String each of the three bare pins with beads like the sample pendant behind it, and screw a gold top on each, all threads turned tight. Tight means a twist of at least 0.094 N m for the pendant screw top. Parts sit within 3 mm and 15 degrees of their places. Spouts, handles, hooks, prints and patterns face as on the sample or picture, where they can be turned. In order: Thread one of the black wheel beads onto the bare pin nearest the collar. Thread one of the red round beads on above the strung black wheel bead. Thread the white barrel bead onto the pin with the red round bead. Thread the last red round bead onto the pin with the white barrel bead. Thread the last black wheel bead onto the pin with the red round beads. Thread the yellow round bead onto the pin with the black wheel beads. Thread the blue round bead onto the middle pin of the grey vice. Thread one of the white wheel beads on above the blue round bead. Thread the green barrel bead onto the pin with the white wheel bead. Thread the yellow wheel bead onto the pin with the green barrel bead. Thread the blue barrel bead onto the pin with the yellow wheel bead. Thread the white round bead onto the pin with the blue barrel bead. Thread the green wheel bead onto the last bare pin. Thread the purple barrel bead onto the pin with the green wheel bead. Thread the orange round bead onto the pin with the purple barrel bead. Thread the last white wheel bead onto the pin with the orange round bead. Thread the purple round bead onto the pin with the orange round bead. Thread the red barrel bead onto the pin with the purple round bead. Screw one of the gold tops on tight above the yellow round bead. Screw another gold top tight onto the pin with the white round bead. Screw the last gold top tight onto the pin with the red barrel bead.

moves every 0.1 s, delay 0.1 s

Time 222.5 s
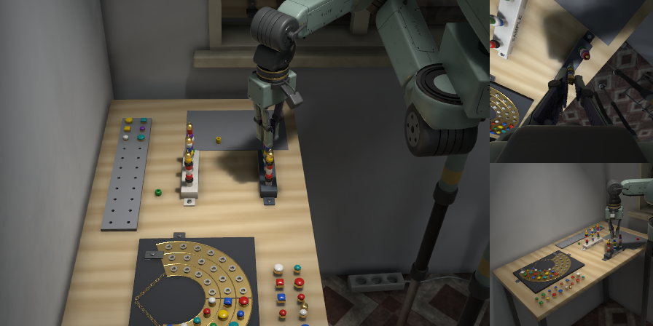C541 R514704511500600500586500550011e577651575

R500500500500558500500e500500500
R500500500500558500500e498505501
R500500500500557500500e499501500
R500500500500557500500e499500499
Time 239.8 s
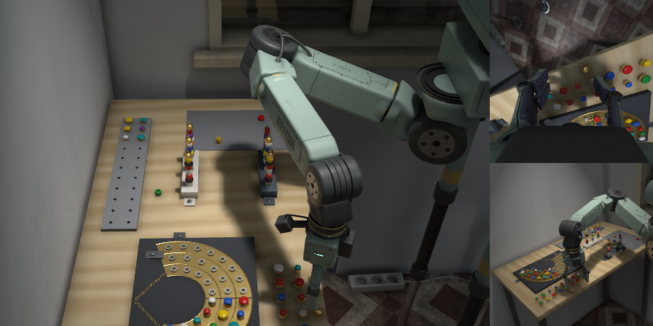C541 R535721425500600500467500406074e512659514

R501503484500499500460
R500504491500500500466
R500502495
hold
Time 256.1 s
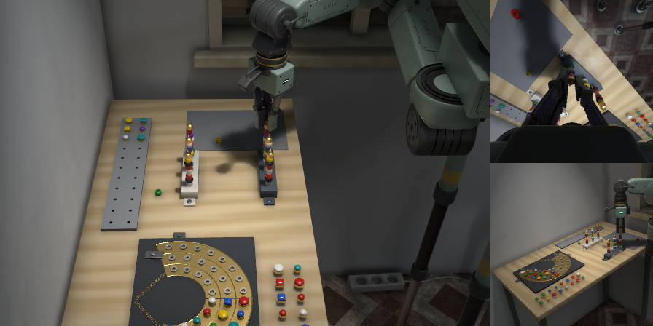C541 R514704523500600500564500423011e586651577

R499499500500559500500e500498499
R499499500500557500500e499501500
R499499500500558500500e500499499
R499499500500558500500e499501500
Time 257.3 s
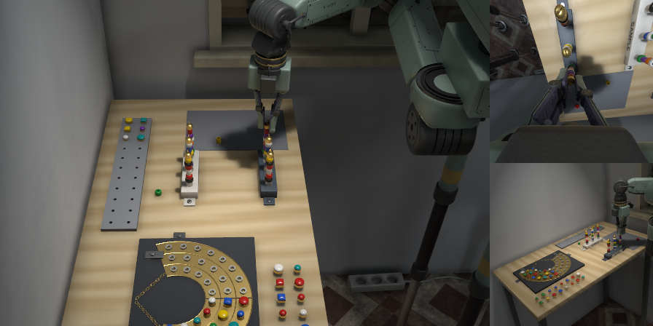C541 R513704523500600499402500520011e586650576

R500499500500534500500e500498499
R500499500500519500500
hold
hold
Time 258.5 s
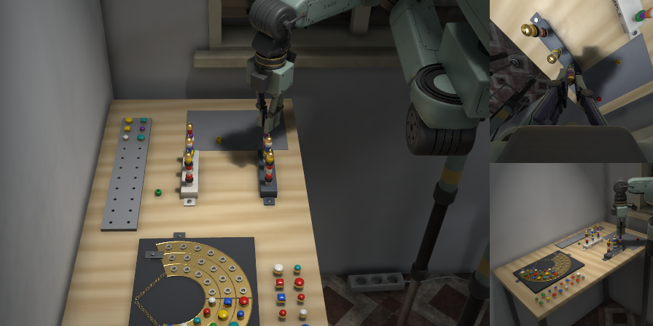C541 R513704523500600500419500558011e587649576

R500499500500481500500
R500500500500466500500e491520506
R500500500500453500500
R500501500500445500500
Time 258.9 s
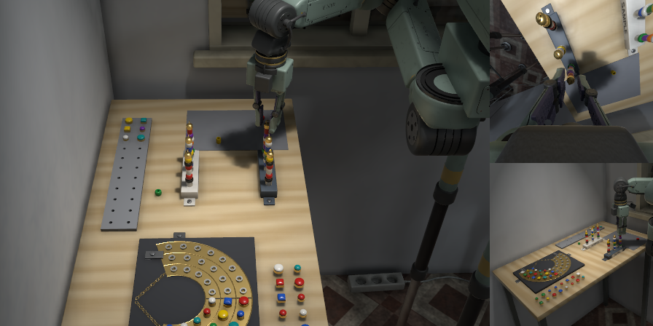C541 R513703523500600500404500527022e585653577

R500501500501444500500e494511503
R500500499501442500500e495508502
R500499499500442500500e499500500
R500500500500441500500e499502500
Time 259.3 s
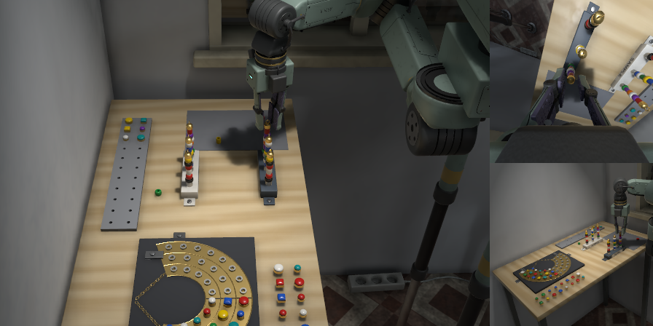C541 R513703523500600500414500449022e582659579

R500500501500442500500e502498500
R501500500500443500500e499504501
R500500500500443500500e499501500
R500500499500441500500e501498500
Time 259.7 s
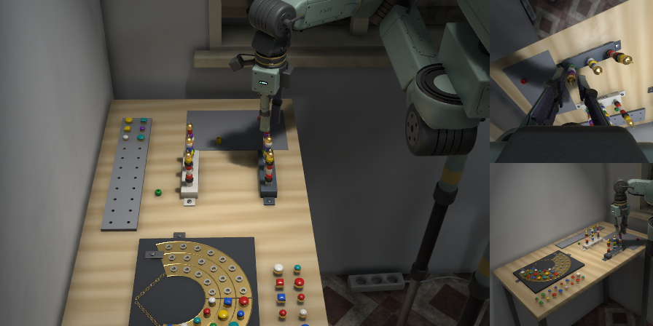C541 R513703523500600500479500402022e582660579

R500500500500443500500e501499500
R501500500500442500500e503497500
R500500500500442500500e499503501
R500500500500441500500e501500501
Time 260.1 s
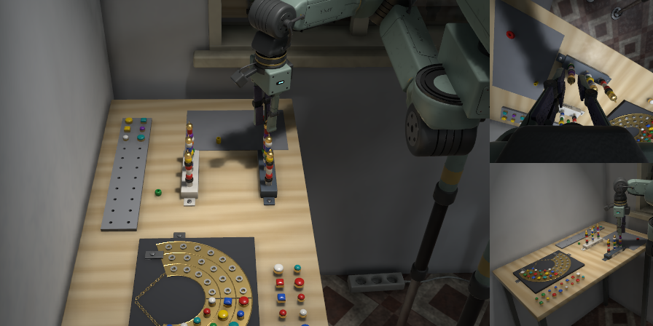C541 R513703523500600500557500418022e582660579

R500500500500442500500e500502501
R500500501500441500500e502498500
R500500500500442500500e502497500
R500500500500443500500e500500500
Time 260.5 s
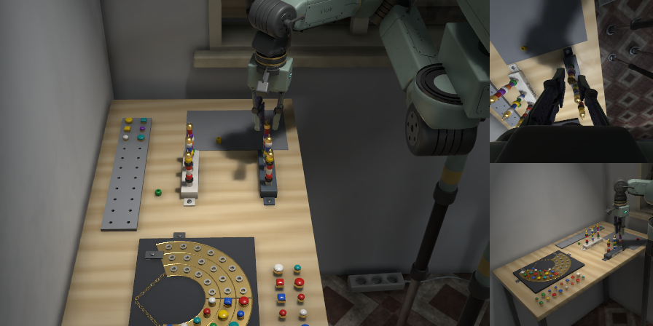C541 R513703523500600500599500486022e582660579

R500500500500442500500e500500500
R500500500500441500500e499504501
R500500501500443500500e502498500
R500500500500442500500e500500500
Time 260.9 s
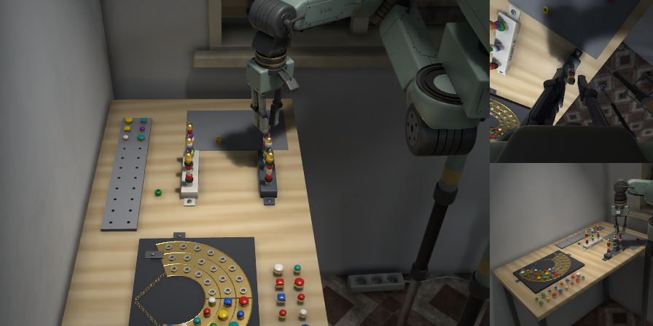C541 R513703523500600500578500563022e582660579

R499500500500442500500e501498500
R499500500500442500500e499503501
R500500500500441500500e499501500
R500500500500444500500e497508502
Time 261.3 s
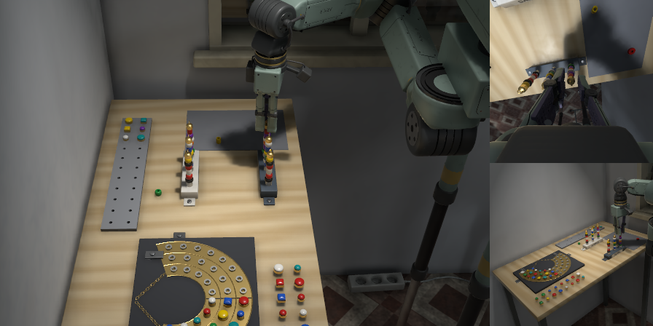C541 R513703523500600500507500600022e582660579

R500500500500454500500
R499500500500466500478
R500500500500482500500
R500500500500499500500
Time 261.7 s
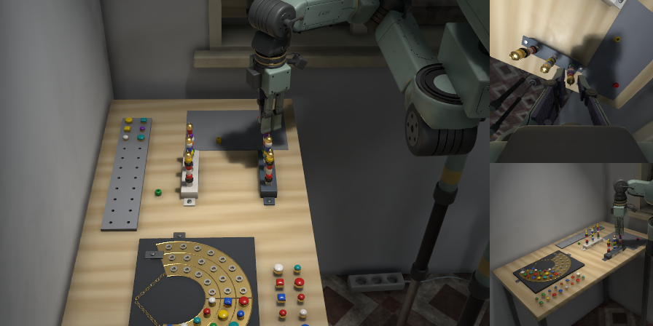C541 R513703523500600500449500586020e580664580

R500500500500519500500
R500500500500536500500e508482497
R500500500500548500500
R500500500500555500500
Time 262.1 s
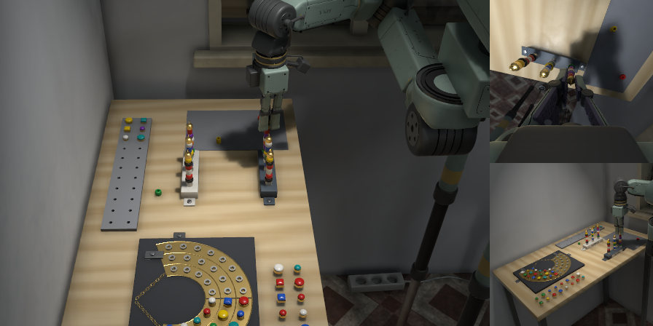C541 R513703523500600500480500598012e581662580

R500500500500557500500e512471492
R500500500500558500500
R500500500500558500500e505486495
R500500500500558500500e500501500
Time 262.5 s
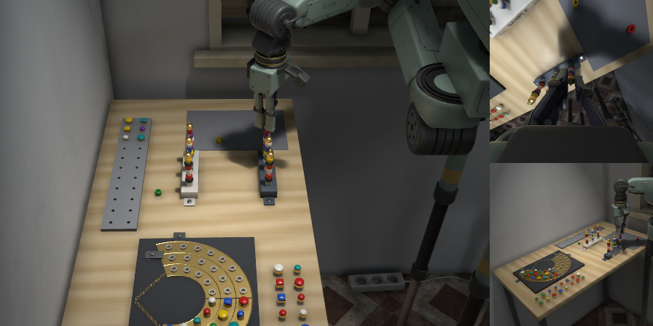C541 R513703523500600500557500582011e586651577

R500500500500557500500e498504501
R500500500500558500500e498504501
R499500499500558500500e498503501
R499500499500558500500e500499500
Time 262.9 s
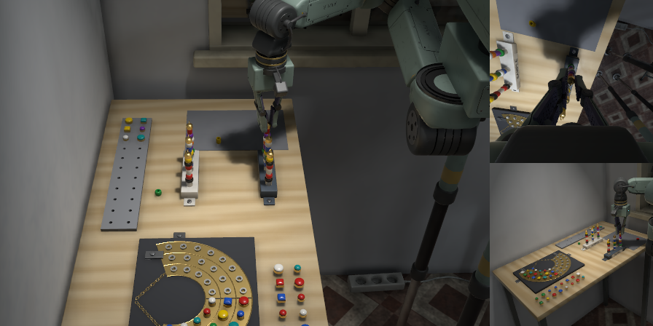C541 R513703523500600500599500515011e586651577

R499500499500558500500e499500500
R499500500500557500500e500499500
R499500500500558500500e500500500
R499500500500557500500e500500500
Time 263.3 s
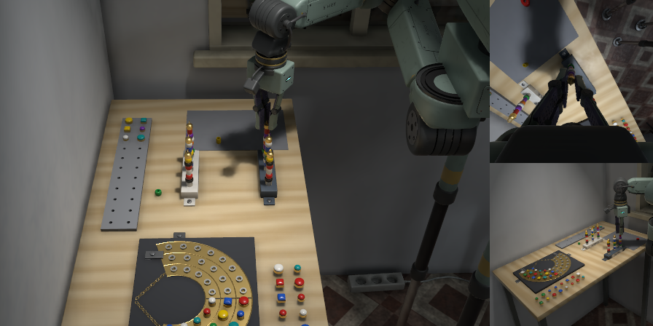C541 R514703523500600500579500438011e585651577

R499500500500559500500e501499500
R499500500500559500500e499502501
R499500500500559500500e500500500
R499499500500558500500e500500500
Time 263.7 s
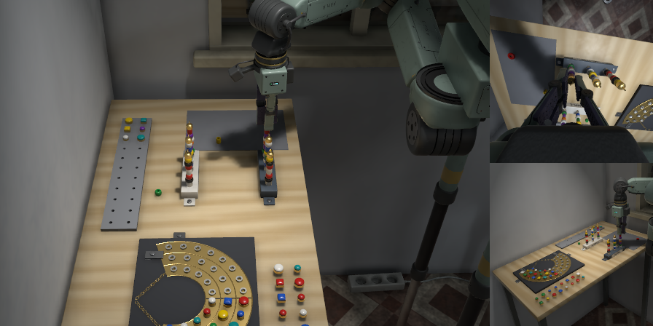C541 R513703523500600500507500400011e585651577

R499499500500557500500e500501500
R499499500500559500500e501498499
R499499500501557500500e499500500
R499499500501559500500e500498500
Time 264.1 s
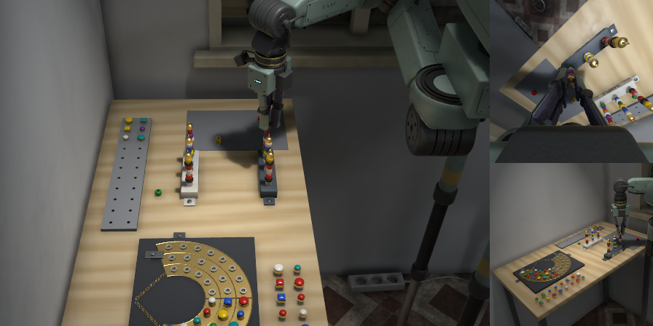C541 R513703523500600499432500426011e585651576

R500499500500559500500e500500500
R500499500500558500500e500501501
R500499500500558500500e501497499
R500499500500556500500e504489496
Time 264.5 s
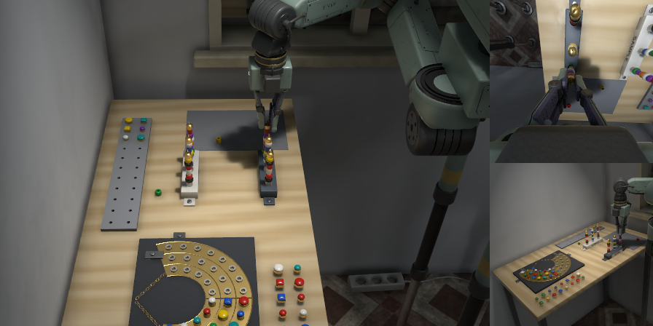C541 R513704523500600500400500500011e585651577

R500499500500546500500e502495498
R500499500500535500500e500500500
R499499500500519500500
hold
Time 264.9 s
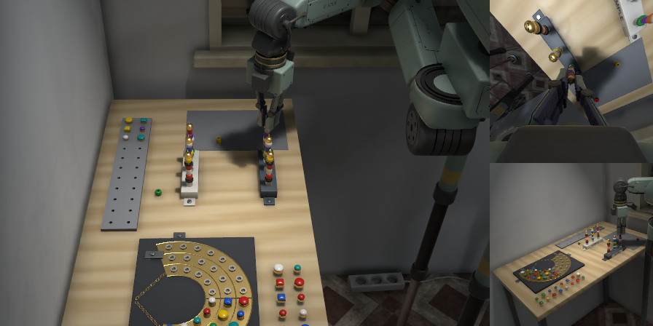C541 R513704523500600500417500556011e586649576

hold
R499499500500498500511
R499499500500494500500
R500499500500480500500
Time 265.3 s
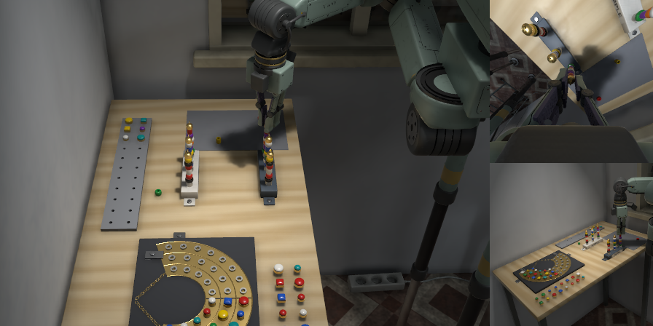C541 R513703523500600500418500557014e586649576

R500500500500465500500
R500501500500453500500
R500501499500445500500
R500501499500443500500e494515504
